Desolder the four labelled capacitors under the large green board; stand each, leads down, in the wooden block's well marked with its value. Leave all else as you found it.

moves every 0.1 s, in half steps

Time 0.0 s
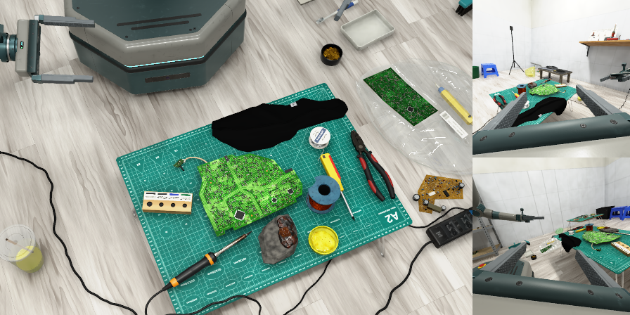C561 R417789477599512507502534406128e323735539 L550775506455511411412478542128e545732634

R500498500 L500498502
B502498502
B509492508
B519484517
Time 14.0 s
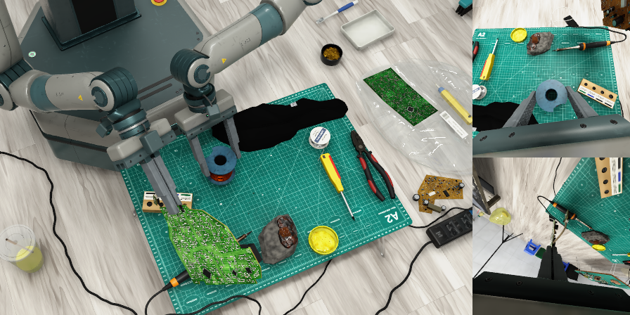C561 R474774363545561435566527570002e377773441 L493810412524591465418500443076e537748495

R488456411540512466500 L425540518
R493462430540512466500 L459542510
R500470458538512468500 L484530505
R505478486538512470500 L494518502500502500524
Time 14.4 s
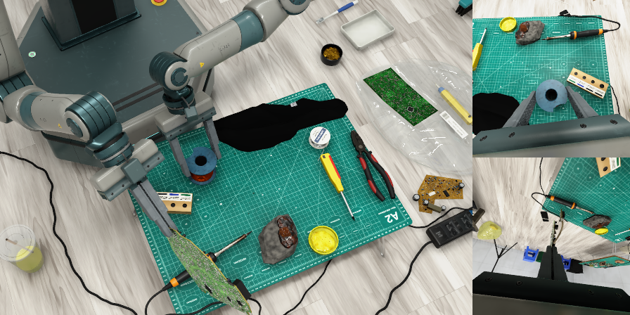C561 R473768351552566446572499569002e381770431 L484817414524591465418500443076e530753495

R513490521537512472500
R520500551535510474500 L500498504
R526512581533510478500 L493474512500500500500
R531520606531508479500 L491446522500498502492
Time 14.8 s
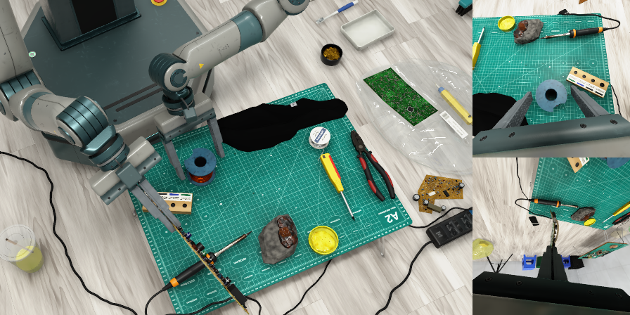C561 R475768356559568456574476563002e386771434 L484817414524591465417500444100e530754495

R534524620531508481500 L500412534506492508500
R536526626529506481500 L524392539513486515484
R536526626529506481500 L568400533523474527500
R536526626529508481500 L611420525532462540483
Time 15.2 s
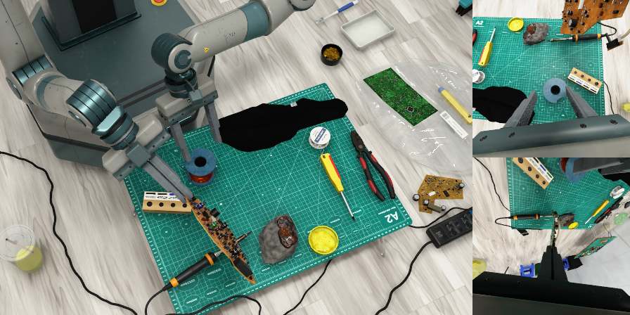C561 R480772374563569465574460554002e389774448 L486804419520593470421498439075e535750495

R536526626529508481500 L641438515540454548500
R536526628529508483500 L656446510543450554483
R536526628529506483500 L658448508543450554500e567442519
R536524628529506481500e505502604 L658446506541450554486e562440511
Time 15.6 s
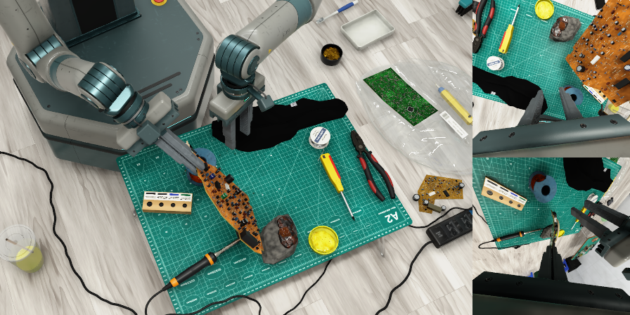C561 R486777393568568473572446544002e393776465 L508795421499600494439495421041e547741499

R534524626529506481500e482504585 L652448503539452554500e562428497
R534526626529506481500e468504575 L644448501538454550492e555424485
R534526626529506481500e457502564 L622454500532460544500e541432478
R534526624529508481500e455500564 L594462501524468533500e529444475
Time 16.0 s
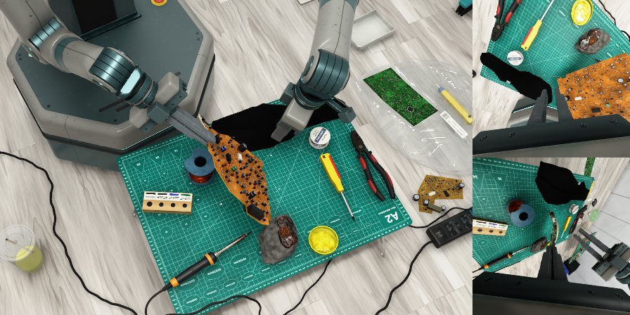C561 R491781412573566480568434532002e389777479 L530789422472595511461499408020e555731499

R529530612529510479500e458496574 L560474501515480521500e519462483
R522536593527514477500e453496570
R513542567525516473500e443496559
R506548542523520473500e441494553 L502496500
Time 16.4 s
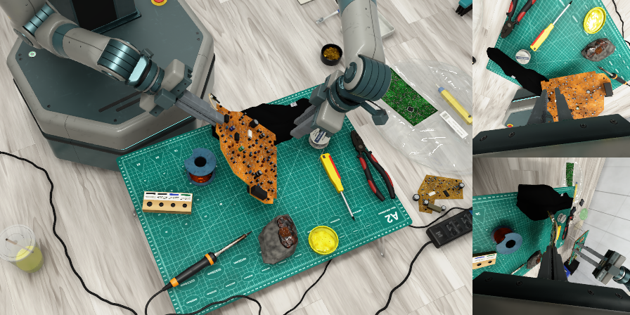C561 R495787427578560484562424517002e382776489 L538786422462592514469502405020e558726497

R501550524521522471500e449492552
R496552510519524471500e459490552
R492552502519526473500e466490548
R490552496517526473500
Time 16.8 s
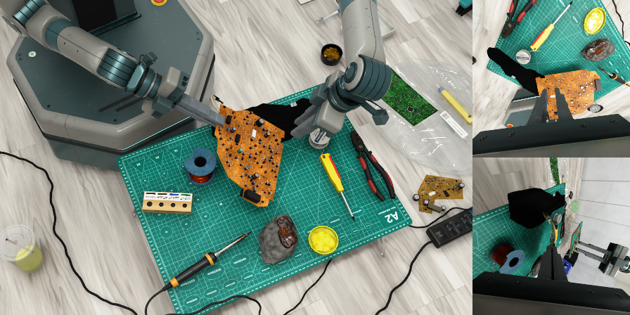C561 R496795430584550481552414502002e375775497 L538786422462592514469502405020e558726497

R488552491517526473500
R488548491515524475500
R490534494511518483500
R492520498
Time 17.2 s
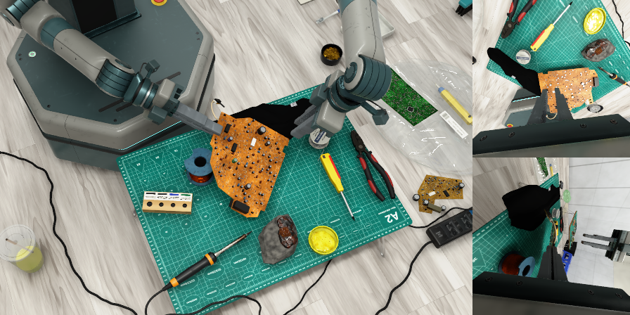C561 R494803429587541474540409488002e371774502 L538785422462592514469502405020e558726497

hold
hold
hold
hold
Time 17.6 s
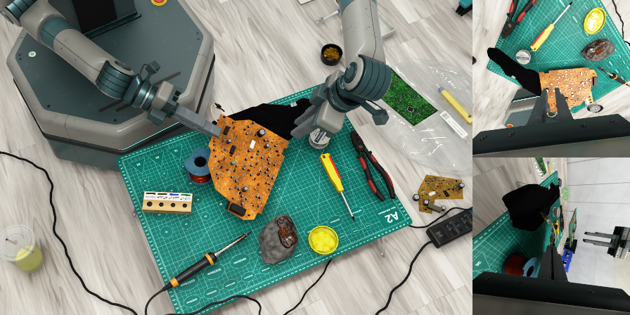C561 R494804428587541473538409486002e371774502 L538785422462592514469502405020e558726497

hold
hold
hold
hold
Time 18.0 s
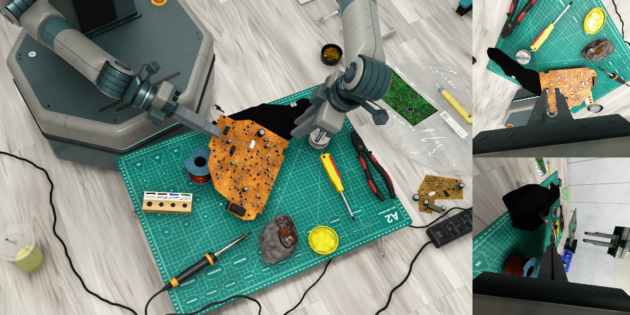C561 R494804428587541473538409486002e371774502 L538785422462592514469502405020e558726497

hold
R500494500
hold
hold
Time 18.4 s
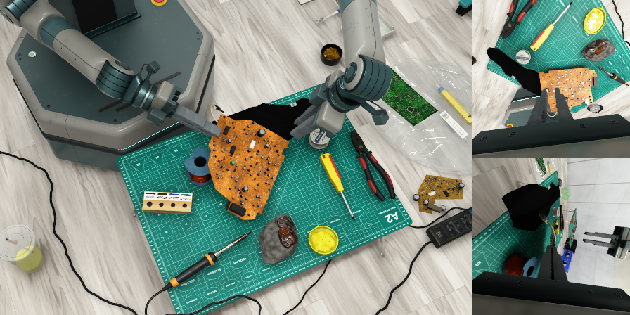C561 R494804428587541473538409486002e371774502 L538785422462592514469502405020e558726497

hold
hold
R498510500498500496500
R496524498500500494500
R496536498
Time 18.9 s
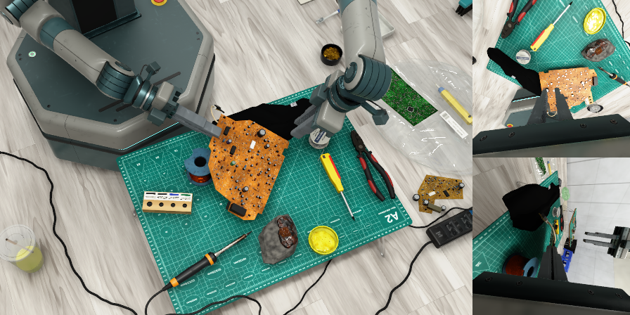C561 R494805428587540473538408486002e370774502 L538785422462592514469502405020e558726497

R496538498500498494500
R496532500
R496524500
hold
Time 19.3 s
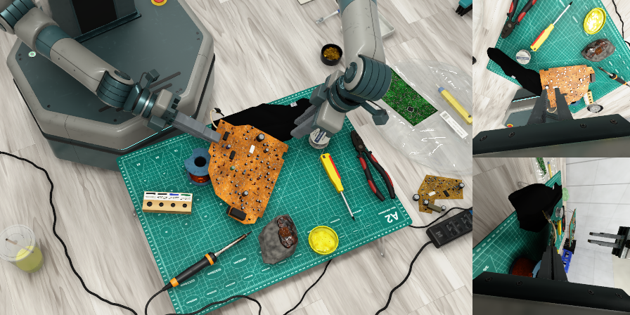C561 R493810428588539474536408486002e367775497 L538785422462592514469502405020e558726497

R498506500500500500520
hold
hold
hold
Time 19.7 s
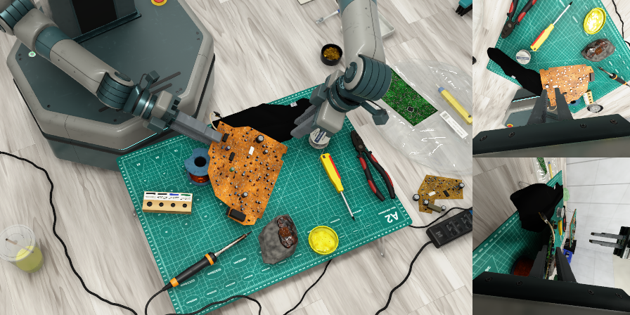C561 R493811428588539474536408486022e367775497 L538785422462592514469502405020e558726497

R496498502
R478490507
R455480512498498500500 L498502502
R436470507494490504500 L490520504
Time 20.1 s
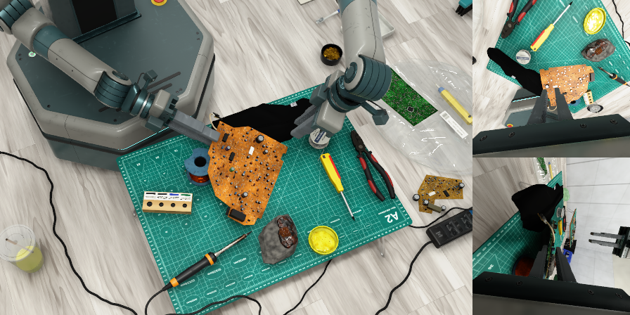C561 R491810429588539474536408486022e364775498 L538786422462592514469502405020e558726497

R426462492486480509500 L482540507
R430460467473464519500 L471562511
R435460445463448528500 L467574512
R441460427456438534500 L465580512
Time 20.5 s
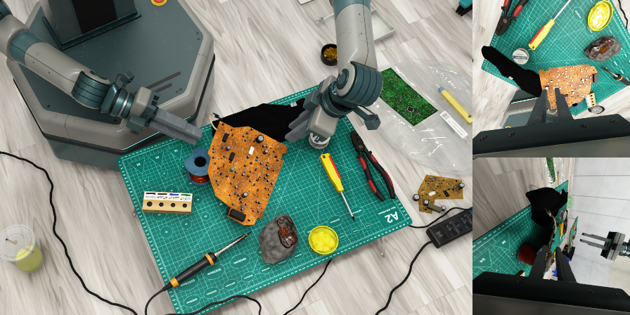C561 R481805426588543482544410502022e352775487 L535793423462592514469502405020e556730498

R442462417452432538500 L465582514
R442464413450430540500 L465582514
R442466409450428538503 L465582514
R447470403448428536500 L465576512
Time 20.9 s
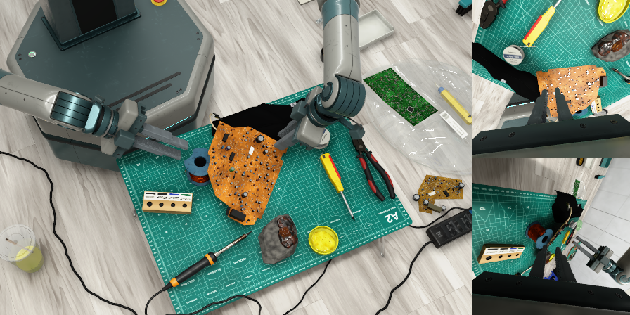C561 R473800413582558499553425540024e342771451 L530806425462592514469502405020e552736499

R451476397448426532500 L469570513
R461484390449424526500e503414308 L480548509
R470494384451422522505
R484506377451422514500
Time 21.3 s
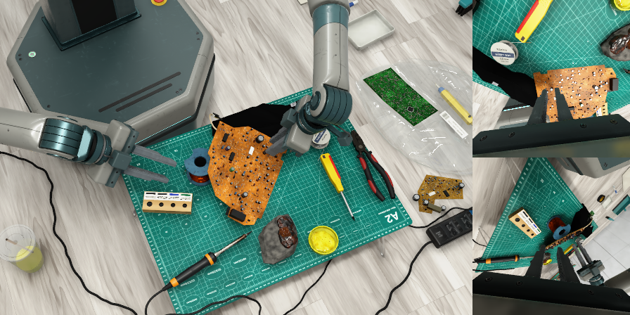C561 R467797398570571511539449576030e341759420 L526815426462592514469502405020e549740500

R496518372454420506505 L498502502
R510530368456418498500
R521538363458416492505
R527544361458416490500
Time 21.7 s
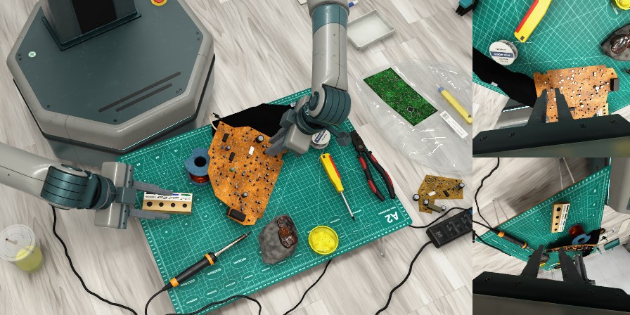C561 R467802378562575522503469595040e350749402 L526815426463592514469502405020e549740501

R529546361459416488504
R526544373461422488500
R524540383464430490500
R523538405470442491500
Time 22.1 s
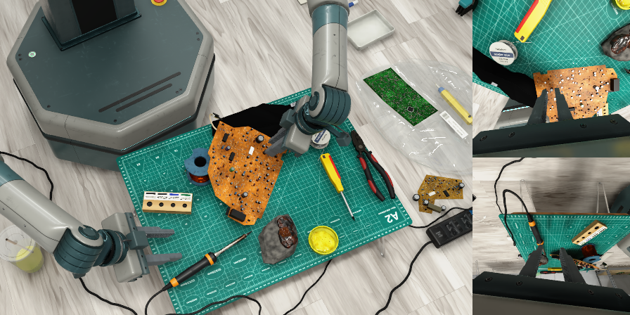C561 R471809358555577532462489592044e371742392 L526815426463592514469502405020e549740501

R525542431476454495500
R524540459482468497500
R517530481
hold
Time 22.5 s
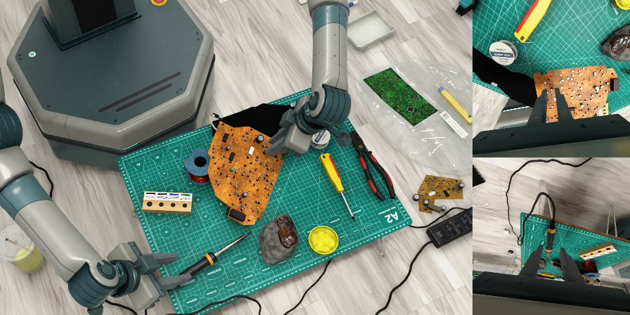C561 R475815349551578536443499582044e389736388 L526815426463592514469502405020e549740501

hold
hold
hold
hold
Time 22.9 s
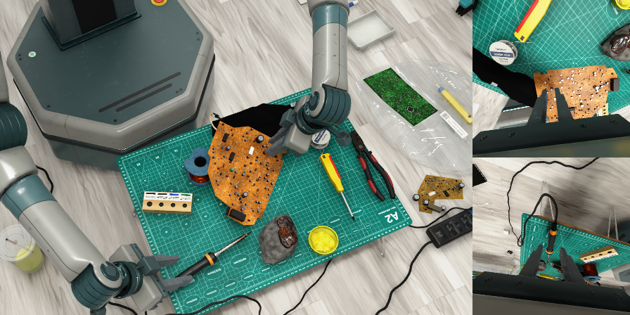C561 R475816349550579535442500582044e390736388 L526815426463592514469502405020e549740501

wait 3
R498496502 L500496500
Re498508498 Le502504494
Re490518498 Le504512496
Re486526495 Le508520496
